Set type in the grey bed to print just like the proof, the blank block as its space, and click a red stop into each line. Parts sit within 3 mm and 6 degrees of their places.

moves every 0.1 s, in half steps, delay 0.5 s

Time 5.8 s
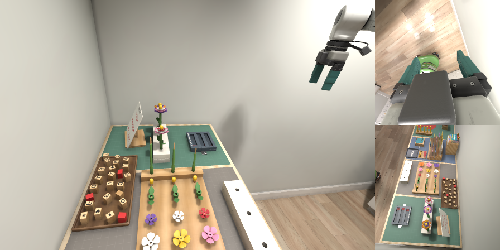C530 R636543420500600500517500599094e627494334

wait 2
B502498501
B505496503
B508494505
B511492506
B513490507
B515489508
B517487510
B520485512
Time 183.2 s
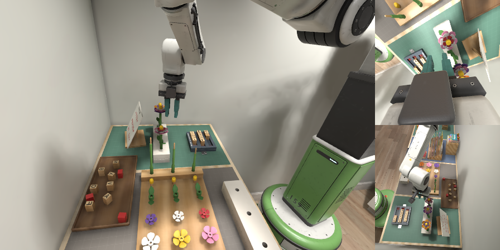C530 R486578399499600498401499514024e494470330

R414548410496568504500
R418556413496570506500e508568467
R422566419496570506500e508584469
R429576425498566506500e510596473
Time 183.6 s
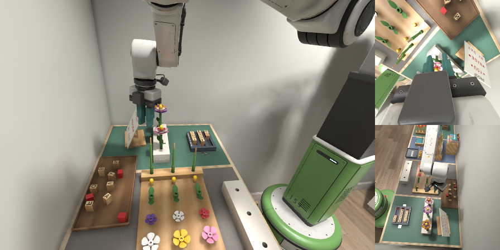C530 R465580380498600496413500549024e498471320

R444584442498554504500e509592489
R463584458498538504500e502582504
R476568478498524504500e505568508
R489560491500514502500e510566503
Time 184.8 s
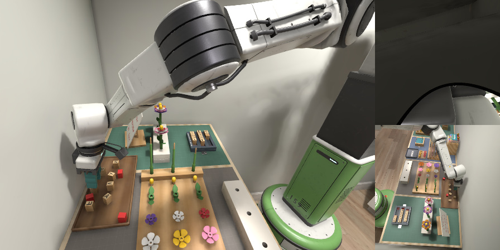C530 R433616346488599499488500599024e502508313

hold
R500508500
R500518500
R502524500
R502522502
R500516502
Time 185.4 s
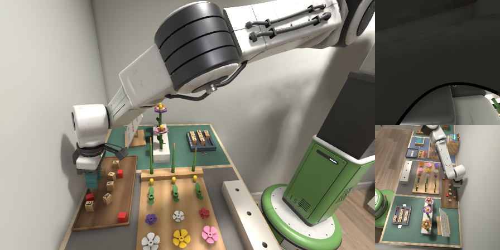C530 R433616346488599499488500599024e502509313

R498510500500500500487
hold
hold
hold
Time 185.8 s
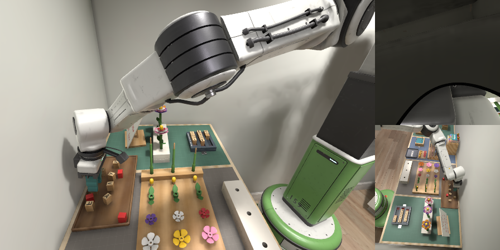C530 R433619346488599499488500599024e502511314

hold
hold
R502498502500500500495
R502500502500500500504
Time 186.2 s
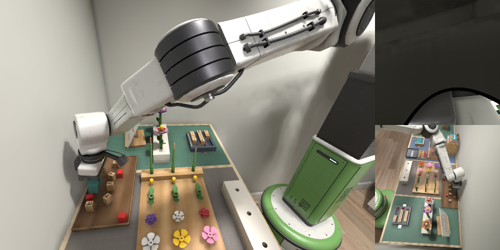C530 R433622346488599499488500599016e502513315

R500500500
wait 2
R500488500
R500474500
R500458500
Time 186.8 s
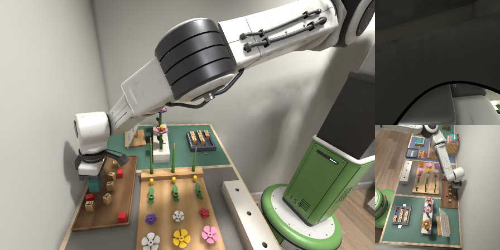C530 R433622346488599499488500599015e502513315

R502446502
R506436506
R511428511
R524418524
R537410538
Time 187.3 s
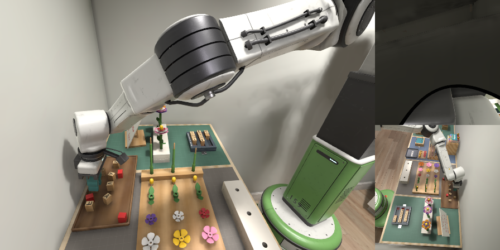C530 R433619346488599499488500599015e502511314

R554414554
R569422571500498498500
R580432579
R584440582500498500500
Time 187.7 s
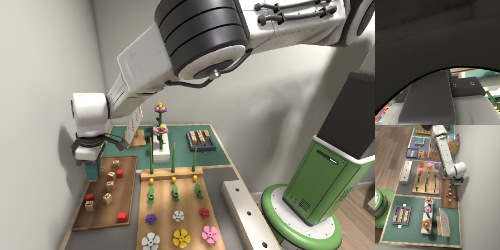C530 R434607347488599499488500599015e503501310

R588452584500498500500
R592460586500498498500
R596470586500498498500
R600478585
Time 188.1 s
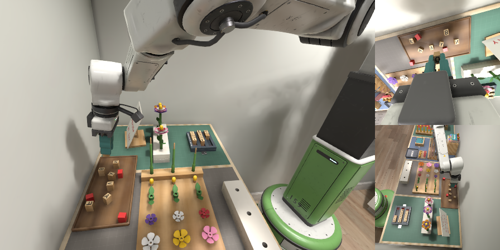C530 R445589358488599499488500599015e505487306

R602488583500498500500
R604498581
R606510577
R605520575
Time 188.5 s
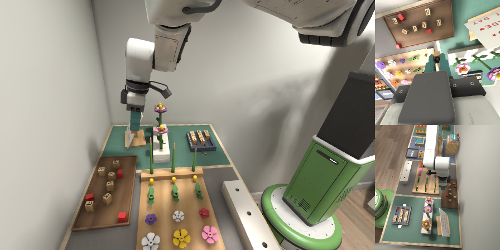C530 R461579373487599498486500599015e504479309

R605530571
R607538567502498498500
R605546563
R602556561500500500500
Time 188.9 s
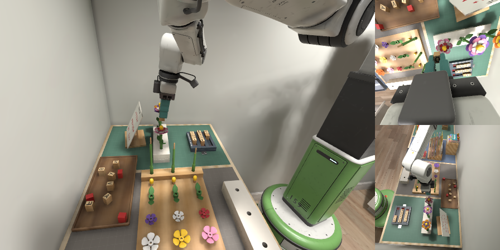C530 R485575393487599498485501599015e498480317

R598566557
R592572550
R571574539
R552572528
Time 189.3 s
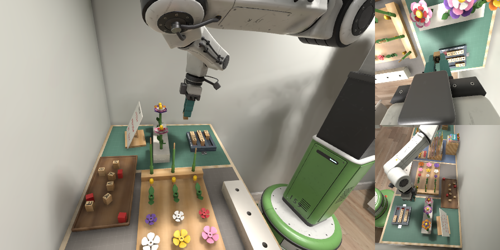C530 R507581409488599498484500599015e491492333

R531562518
R519552509
R508542503
R504534502
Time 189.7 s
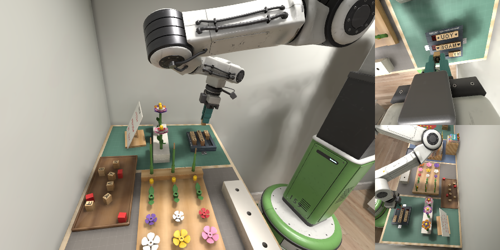C530 R528594421488599498484500599015e489511354

R500528502
R500524500
R500518500
R500510500
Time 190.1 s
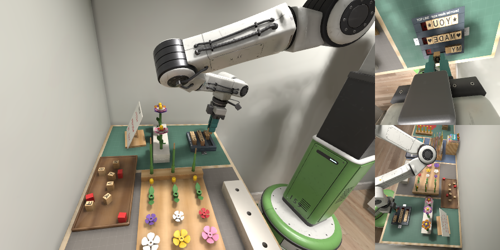C530 R536608425488599498484500599015e493523362

hold
hold
hold
hold
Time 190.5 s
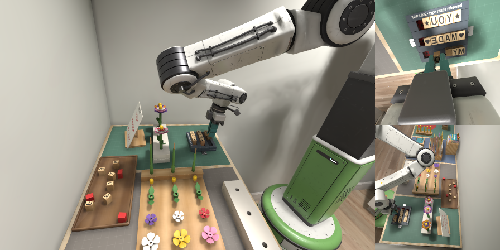C530 R536614425488599498484500599015e494527363

hold
R500500500
R500504500
R500508500500498500500
R500510500
R500510500
R502510500
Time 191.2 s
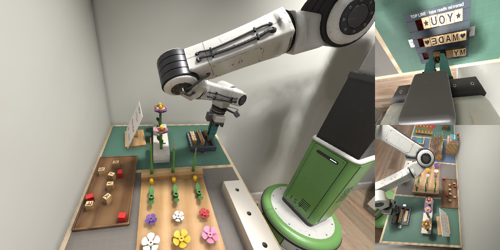C530 R536616425488599498484500599015e495528363

R502510500
R500510500
R500508500500500500510
R500504500500500500504
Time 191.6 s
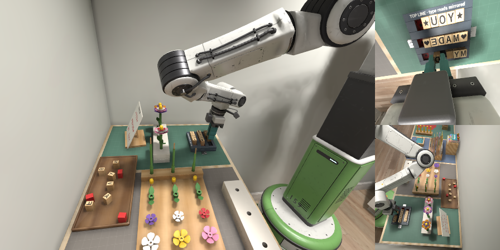C530 R536618425488599498483500599015e495529363

hold
hold
hold
hold
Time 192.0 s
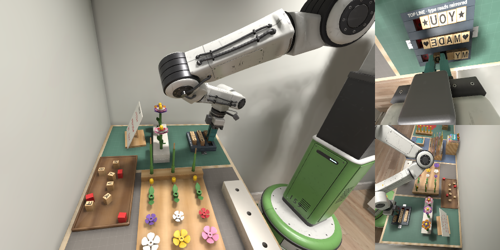C530 R536620425488599498483500599015e495530363

hold
hold
R500492500
R500482500
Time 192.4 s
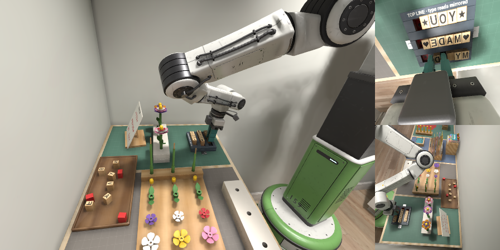C530 R536620425488599498483500599019e496530363

R500472500
R500466500500502500507e493488492
R494454498e489478489
R486440495500504500500
R469426486500510498500
R450418477500516496500
R428418467500520496500
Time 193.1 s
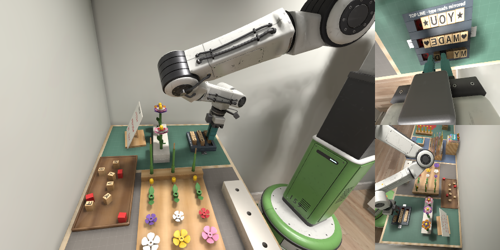C530 R536617425488599498483500599019e495528363

R413424458500526496500
R402432451500528494500
R398440445500528494500
R394450441500528496500
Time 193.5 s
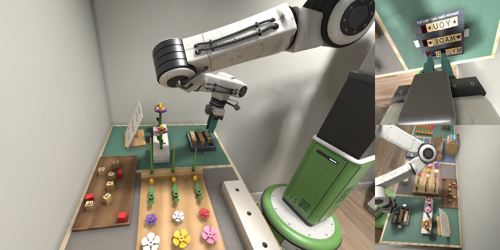C530 R533605424489599499488500599026e491520359

R393460437500528496500
R395470429498526496500
R396478423498524496500
R402488417498522496500
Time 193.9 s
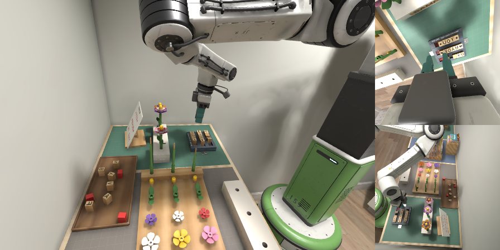C530 R515589415492600500505500600026e489496343

R406498410500520496500
R411510406498520498500
R415520402498518498500
R421532399498514498500
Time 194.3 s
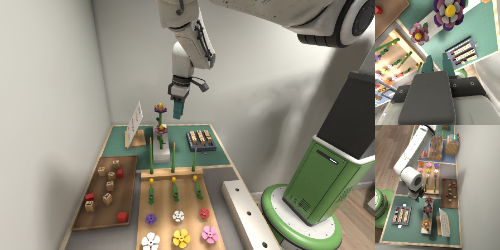C530 R493580402495600501525500597026e494477327

R429540397500510498500
R435550398500510500500
R439556400498508500500
R443566404498506500500
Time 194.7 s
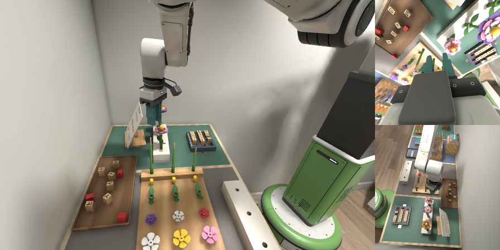C530 R472579383498600501539500592026e500471317

R450574411e509580479
R463582430
R475582452e502584500
R484570473e499566508
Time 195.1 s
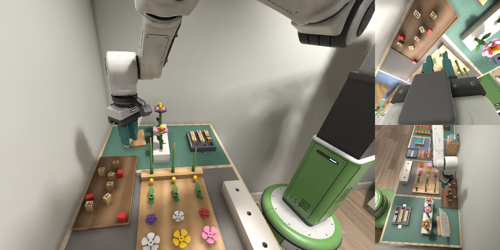C530 R457587361500600501547499588026e503477310

R491556485e499550510
R496534494
R498518498
hold
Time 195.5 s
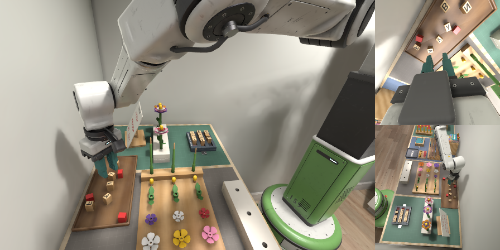C530 R447601344501600501549499587026e505492306

hold
hold
R500500500
hold
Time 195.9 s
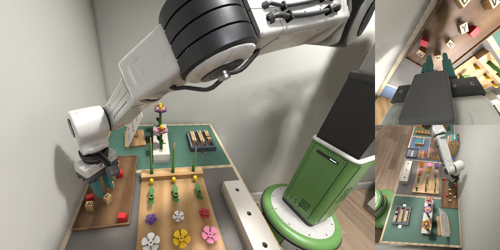C530 R444615338500600500549499587026e505503308

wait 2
R502508502
R502518502500502500500
R502524500
R500522500
R500516500
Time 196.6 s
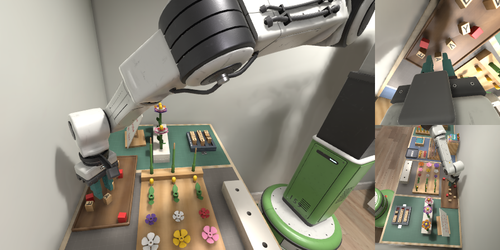C530 R444616338500600500549500587026e504504308

R500510500500500500488
hold
hold
hold
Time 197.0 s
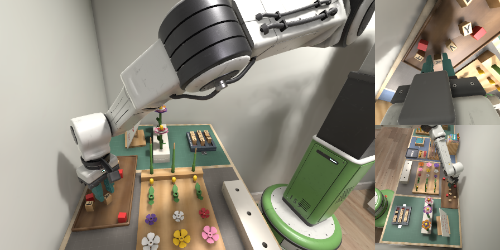C530 R444620338500600500550500587026e504506309

hold
hold
R500500500500500500494
hold
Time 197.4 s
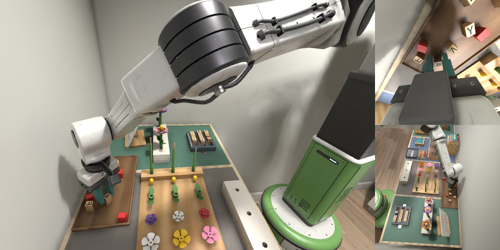C530 R444622338500600500550500587026e504508310

hold
R500486502
R500474502
R500458500
R502448500500498500500
R504436504500496500500
R507428510500494500500
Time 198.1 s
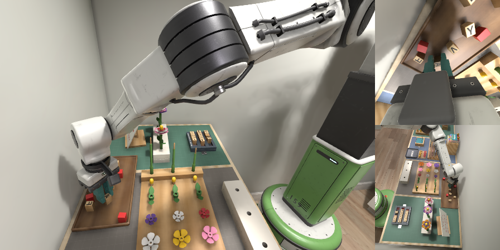C530 R444622338500600500550500587019e504509310

R511416521500488500500
R518406535500480500500
R530404552500470498500
R541408567500462498500
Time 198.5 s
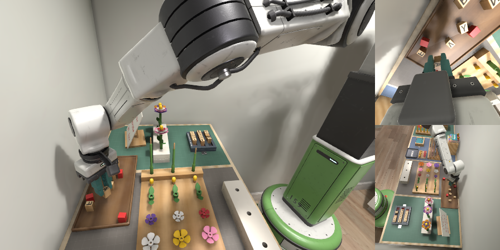C530 R444612338500600500549500587019e505502308

R550416579500454498500
R554424584502450500500
R558434590502446500500
R562442592500444500500
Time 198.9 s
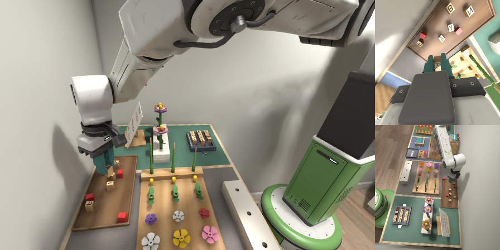C530 R447594344499600500539501592019e506489304

R569452594500440498500
R576460591502438498500
R582474589502436500500
R588486586500434500500e479486542
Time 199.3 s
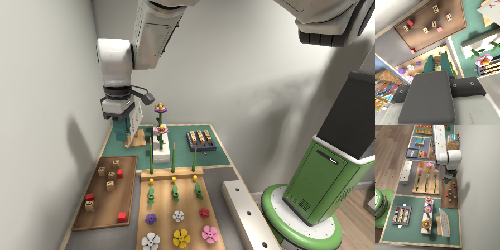C530 R457577361499600500506500600019e507474306

R594498584500434498500e473500548
R598510577500434498500e469518548
R601524569502434500500e467538544
R601536563502436500500
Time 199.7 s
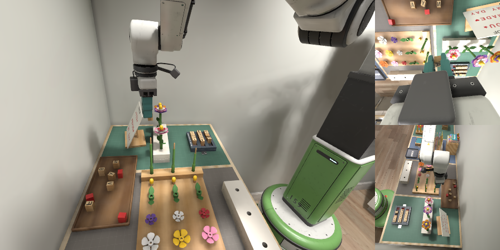C530 R473567380500600500463500593019e505466312

R600546557500438500500
R600556551500440500500
R597564545500444500500
R593572540502448500500
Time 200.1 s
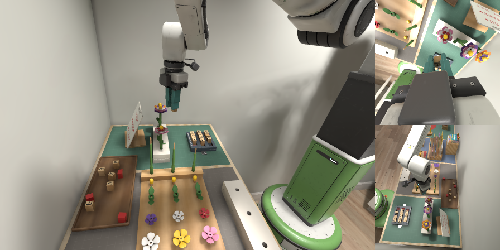C530 R493568397500600499424500565019e499466322

R587582536502452500500
R578588533500456500500
R560584524500466500500
R541578515500478500500
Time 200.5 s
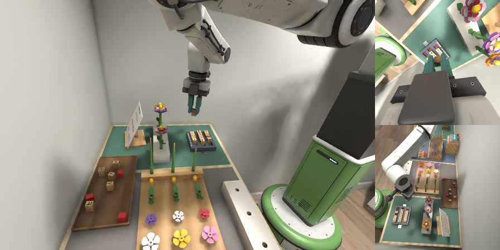C530 R514578409500600500404500526019e491481333

R525564508500486500500
R514552505500492500500
R506540504
R502534502e506518504
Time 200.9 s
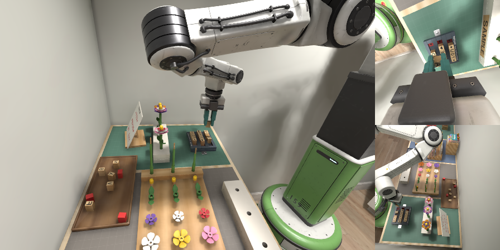C530 R531596417500600500400500493019e490508345

R500530500e504512502
R500526500e506514500
R500516500e504508500
R500508500e502504500
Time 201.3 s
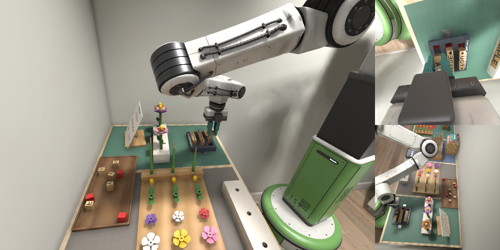C530 R536609418500600499401500484019e493523349

Re500502500
R500502500
hold
hold
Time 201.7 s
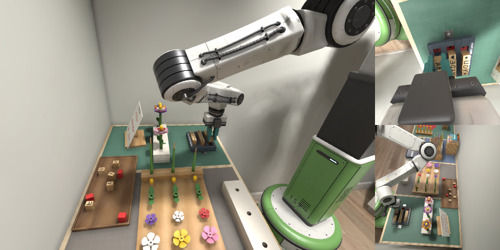C530 R536615418500600500401500484019e495527350

hold
hold
R500502500
R500506500
R500510500
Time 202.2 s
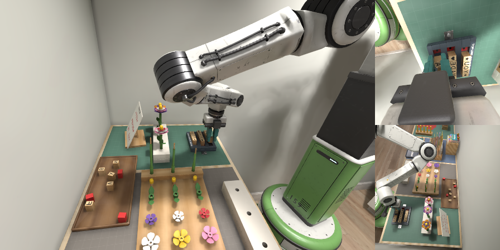C530 R536616418500600500401500484019e495528350

R500512500
R502512500
R502510500
R500508504502498500500
R498506506
R499502510500500500500
